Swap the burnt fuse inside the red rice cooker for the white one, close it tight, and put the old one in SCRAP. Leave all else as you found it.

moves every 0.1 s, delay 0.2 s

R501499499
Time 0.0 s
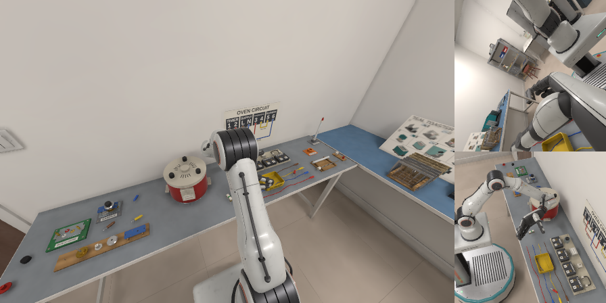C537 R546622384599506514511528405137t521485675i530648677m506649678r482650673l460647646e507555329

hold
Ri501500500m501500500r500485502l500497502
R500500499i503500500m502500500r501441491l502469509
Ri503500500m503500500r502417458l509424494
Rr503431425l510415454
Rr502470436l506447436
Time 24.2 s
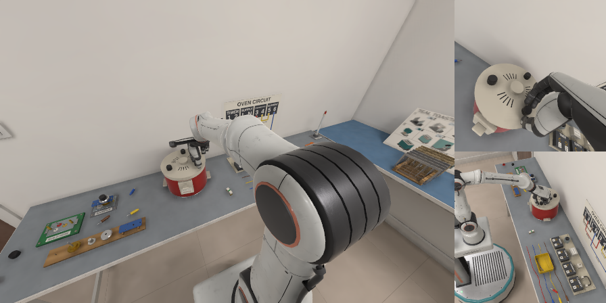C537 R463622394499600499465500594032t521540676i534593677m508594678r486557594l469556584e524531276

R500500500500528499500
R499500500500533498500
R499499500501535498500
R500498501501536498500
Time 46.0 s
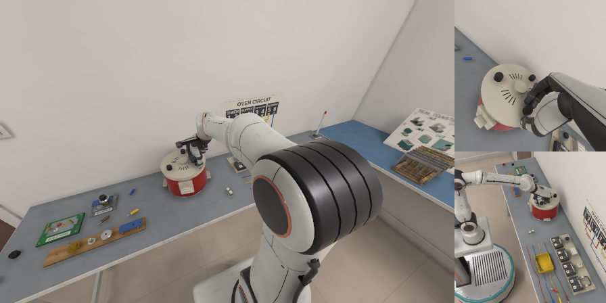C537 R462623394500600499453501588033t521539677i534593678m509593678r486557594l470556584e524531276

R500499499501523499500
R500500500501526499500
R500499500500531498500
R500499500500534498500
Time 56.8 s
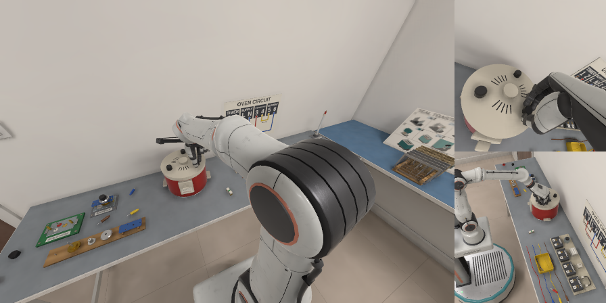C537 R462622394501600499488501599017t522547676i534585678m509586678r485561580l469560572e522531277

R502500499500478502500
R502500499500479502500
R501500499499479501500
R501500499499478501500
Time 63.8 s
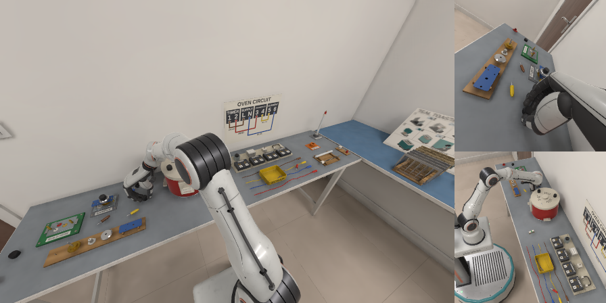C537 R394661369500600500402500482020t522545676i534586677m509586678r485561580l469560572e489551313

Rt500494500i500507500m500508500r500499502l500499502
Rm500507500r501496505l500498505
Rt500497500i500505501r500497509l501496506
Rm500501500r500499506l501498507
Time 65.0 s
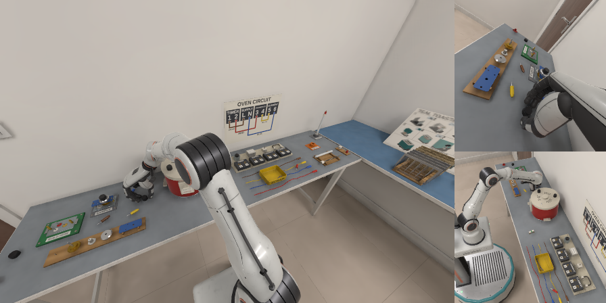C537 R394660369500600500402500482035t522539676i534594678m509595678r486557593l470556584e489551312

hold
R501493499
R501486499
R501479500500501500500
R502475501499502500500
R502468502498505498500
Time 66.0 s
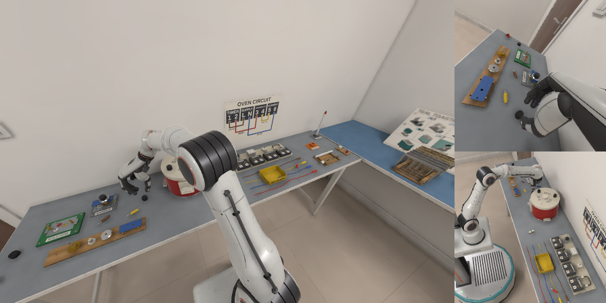C537 R395643370505600496400504493035t522539676i534594678m509595678r486557594l470555585e493546308

R514467516496524490500
R515471518496526490500
R516475518497527490500
R516480517498527491500
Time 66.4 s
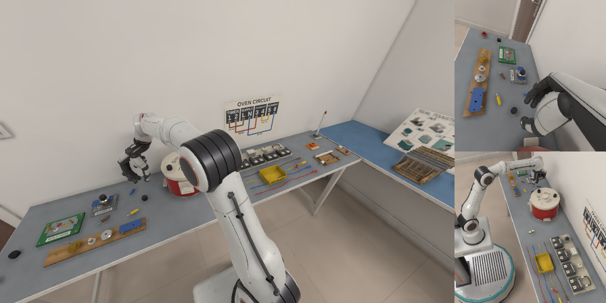C537 R399630375513598487403516521034t522539676i534594678m509595678r486557594l470555585e494545307

R516482516499526492500
R517485517499527492500
R518487517500527493500
R518489517501527493500
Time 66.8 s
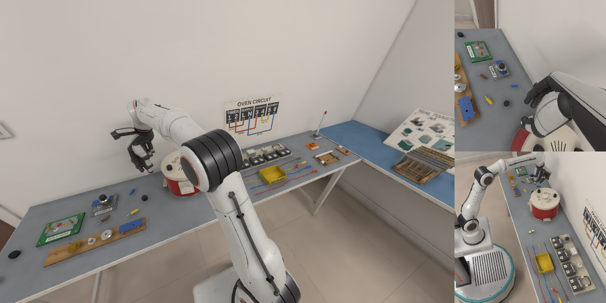C537 R407620382517595475425529560034t522539676i534594678m509595678r486557594l470555585e494546307

R518489516502527494500
R518491516503527494500
R519491516504527495500
R518493516505526495500
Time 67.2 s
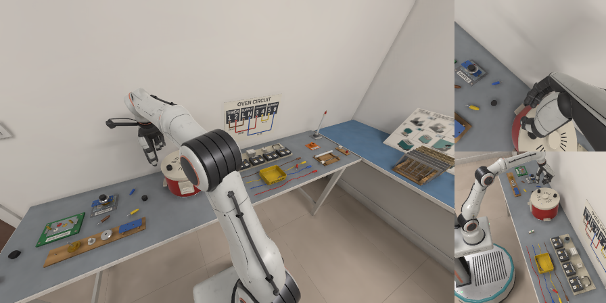C537 R414615390513594469459534585034t522539676i534594678m509595678r486557594l470555585e494546308

R519494516506527495500
R519495516506527496500
R520495516507526497500
R521496516508526496500
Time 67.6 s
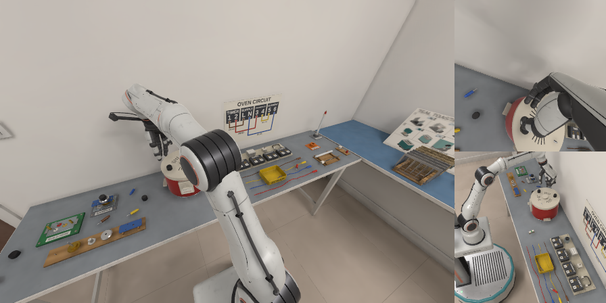C537 R420612396506595471494530595034t522539676i534594678m509595678r486557594l470555585e493546308

R522498516509526496500
R522499518510526497500
R523501518510525497500
R521503517509521497500
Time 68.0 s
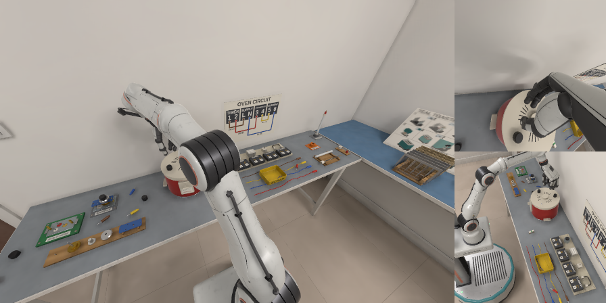C537 R428610404499598481533518593034t522539676i534594678m509595678r486557594l470555585e493546308

R519505516508518497500
R517507513507514497500
R514509510505511497500
R508509505502506498500
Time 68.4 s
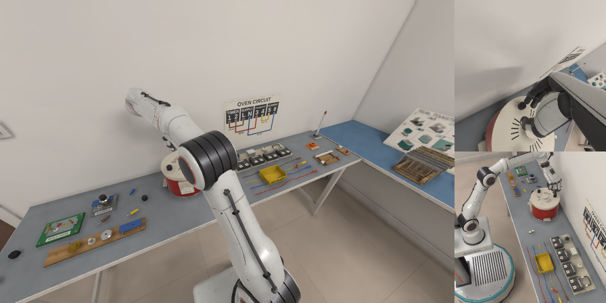C537 R437611413498600495562505578034t522539676i534594678m509595678r486557594l470555585e491548310

R503508502501503499500
hold
R501501499
hold
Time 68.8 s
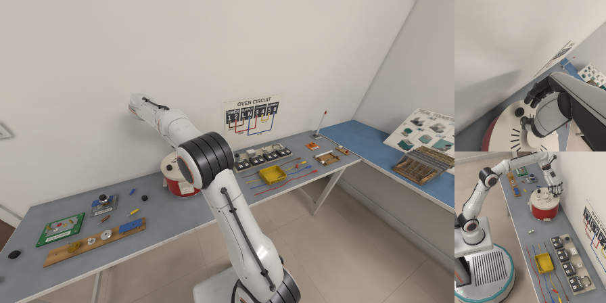C537 R440615416500600500571500571034t522539676i534594678m509595678r486557594l470555585e490550312

hold
R500502501
R498505502
R497509503
R497511503
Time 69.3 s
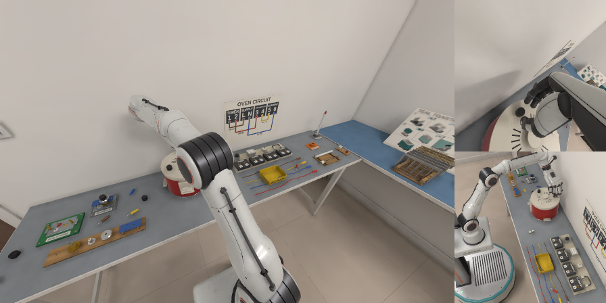C537 R440616416500600500571500571034t522539676i534594678m509595678r486557594l470555585e490550312

R498511502
R500509500
R501505499
R502502499
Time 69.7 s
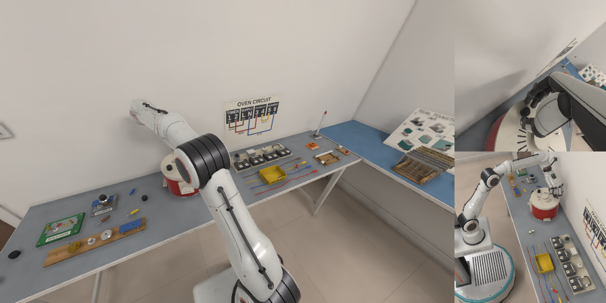C537 R439621418500600500571500571034t522539676i534594678m509595678r486557594l470555585e488552314

hold
hold
R501499500
Rt500504501i500494500m500495500
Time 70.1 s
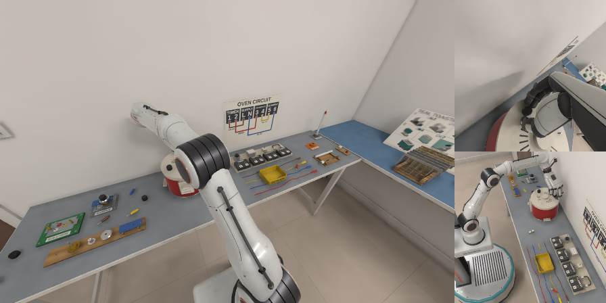C537 R439623418500600500571500571034t522539676i534594678m509595678r486557594l470555585e488552314

hold
Rt500505500i500494500m500495500
Rt500506500i500494500m500495500
Rt500506500i500494500m500495500
Rt500505500i499498500m500494500
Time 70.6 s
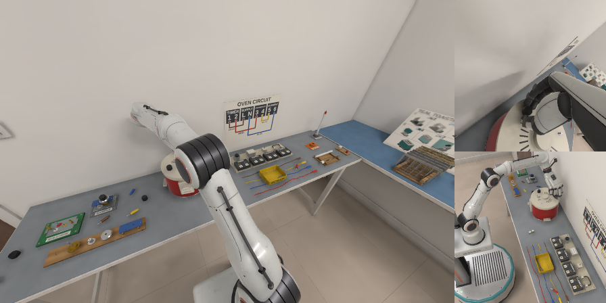C537 R439623418500600500571500571022t522544677i534587679m509588678r486557594l470555585e488552314

R501500499t500507498i499495499m500497499
Rt501519494i498489496m500492496r500500497l500501497
Rt503530489i497484494m499487493r500500496l501500496
Rt503533487i496482493m499485492r500500496l501501496
Rt503533487i496482493m499485493r500500496l501501496
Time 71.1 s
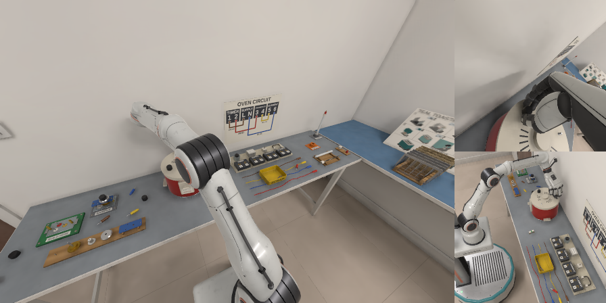C537 R439623418500600500571500571018t522546677i534585679m509586678r486557593l470556584e488552314

Rt503532488r500500496
Rr500501496l500501497
Rr500501496l500501497
R502499499
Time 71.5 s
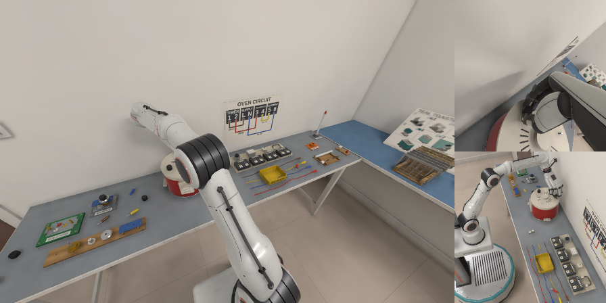C537 R438623418500600500571500571016t522548677i534584678m508585677r486557587l470557579e488552314

Rr500501496l500501497
hold
Rr499501497l500501497
hold
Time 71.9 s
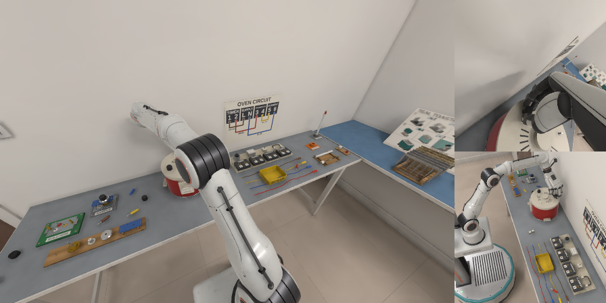C537 R439623418500600500571500571016t522548677i534584678m508585677r486558583l470558575e488552314

Rr499502498
R502500498
R503500496
R503500494
R503500492
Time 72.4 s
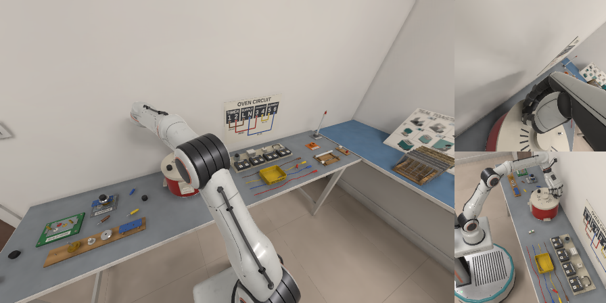C537 R439623418500600500571500571016t522548677i534584678m508585677r486560580l469559572e488552314

R503501491
R503501490
R503501489
R503501489t502531489i496479493r500501500
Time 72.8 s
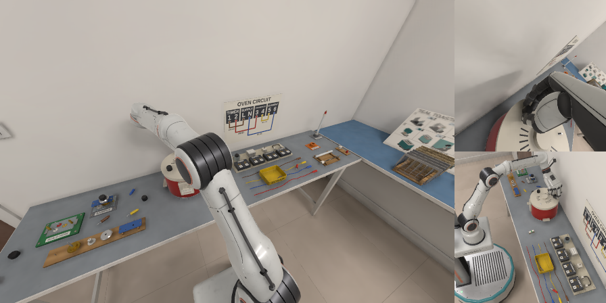C537 R439623416500600501571499571016t522549676i534586679m508585677r485560579l469559572e490550311

R503501489i496480493
R503502490498500500500
R503502491t500529489
hold
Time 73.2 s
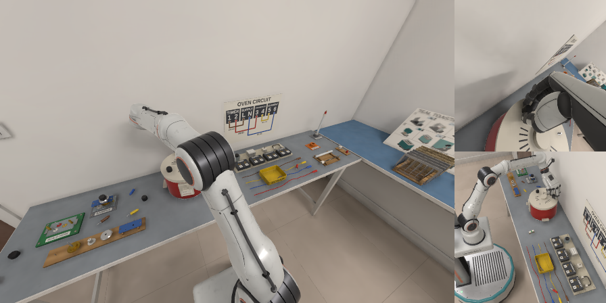C537 R440622413500600502570499571015t523550676i535586679m508585677r486561580l469559572e491548310

hold
hold
R502501497i495478492
hold
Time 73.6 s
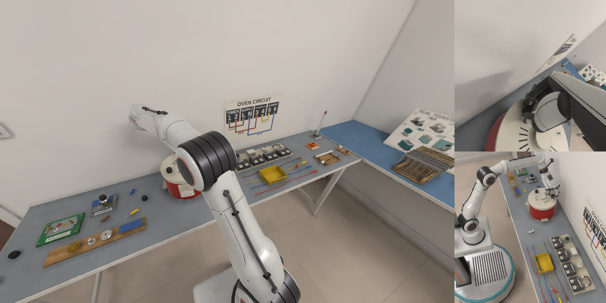C537 R440622412500600501570499571015t523550676i535586679m508585677r486561580l469559572e491548309

hold
hold
R501499499
hold
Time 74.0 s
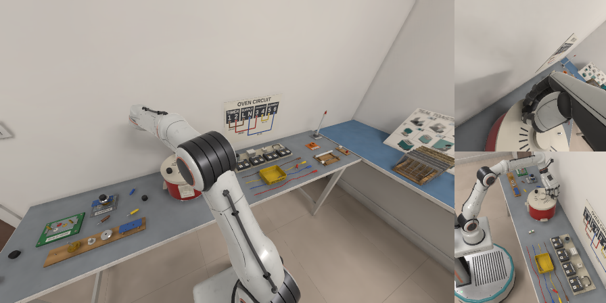C537 R440623412500600500570500571015t522549677i535586679m508585677r486561580l469559572e491548309

hold
R502499500t500516495i497489497m500493497
R503499500500501500500t500501500i500501500m500500501
R503499500500503500500t500499500m500501500
R502500500500504500500i500502500m500502500
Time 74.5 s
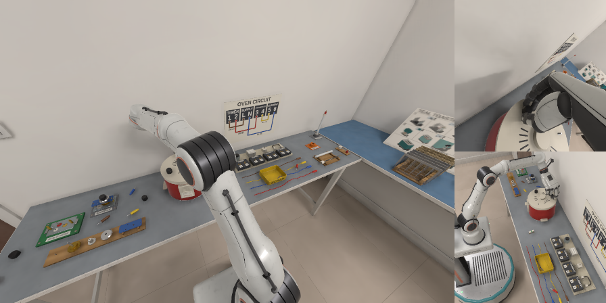C537 R440623412500600500571500571017t522547677i535586679m508585678r486561580l469559572e491548310

R501500500500506500500t500499499i500502499m500502499
R501499500500507500500t500507498i498494498m501498499r500496514l501496512
R501499500500506500500t501519495i497487497m501491497r500497511l501497510
R501499500500505500500t503530490i496483495m500486495r500499504l501499504
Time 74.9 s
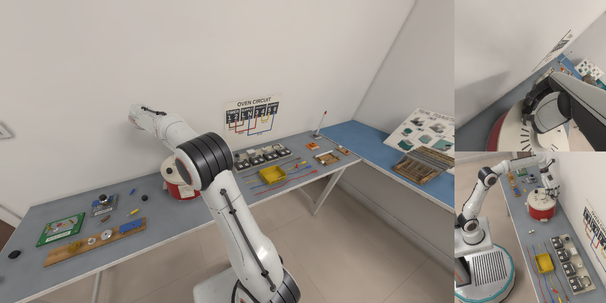C537 R441623412500600500576500564020t522546677i535588678m508587677r486559583l469558575e489550311

Rt504534488i496482494m499485494r500500496l501501496
Rr500500496
Rr500501496l501501497
Rr500501496l500501497
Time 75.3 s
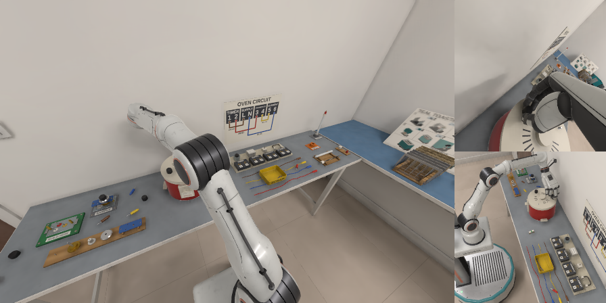C537 R440623412500600500579500561016t521549677i534585678m508585677r486557586l470557578e488551313

Rr500501496l500501497
hold
Rm500485493r500501497l500501498
hold
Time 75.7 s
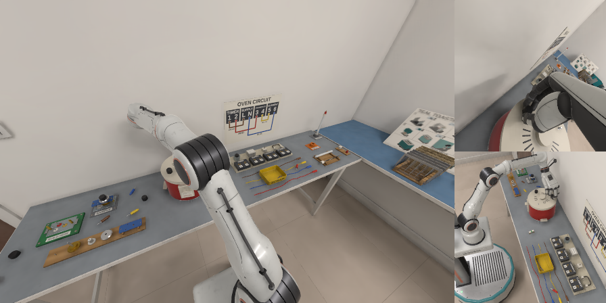C537 R440623412500600500579500561016t521549677i534585679m508586678r486558582l469558575e488551313

Rr499502498l500501498
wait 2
R502500499
R502501499
R501502499500497501500
R501503499499494501500
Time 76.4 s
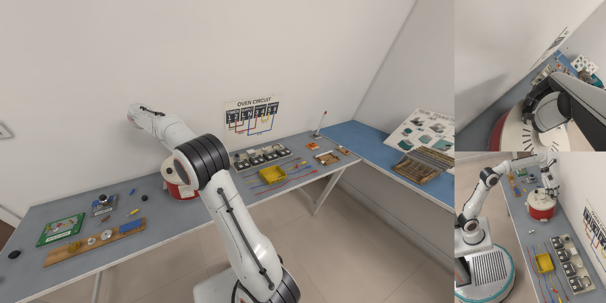C537 R441623412500600500579500561016t521549677i534585679m509585677r486560580l469559572e488551312

R501503499499489500500
R501503499500485500500
R502503499500483500500
R502503499500482500500
